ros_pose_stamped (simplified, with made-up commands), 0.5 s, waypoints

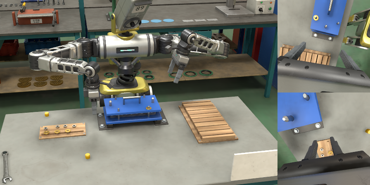R 393 -199 118, 0 0 -100, 100 1 0, 41. L 312 203 232, 1 -31 -95, -100 -1 0, 110. Base. Camera 1961 -243 1002, -88 14 -45, 16 99 1
right_pose: {position: {x: 0.3932, y: -0.1986, z: 0.1183}, orientation: {x: -0.704, y: -0.710, z: -0.001, w: 0.002}}
right_gripper: {position: 0.0405}
left_pose: {position: {x: 0.3121, y: 0.2025, z: 0.2324}, orientation: {x: 0.702, y: -0.694, z: 0.115, w: 0.111}}
left_gripper: {position: 0.1095}
base: {forward: 0.0000, left: 0.0000, turn_left: 0.000}

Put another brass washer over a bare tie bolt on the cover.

right_pose: {position: {x: 0.4020, y: -0.3184, z: 0.0518}, orientation: {x: -0.704, y: -0.710, z: -0.001, w: 0.000}}
left_pose: {position: {x: 0.3124, y: 0.2026, z: 0.2333}, orientation: {x: 0.702, y: -0.694, z: 0.115, w: 0.110}}
base: {forward: -0.0001, left: 0.0000, turn_left: 0.000}
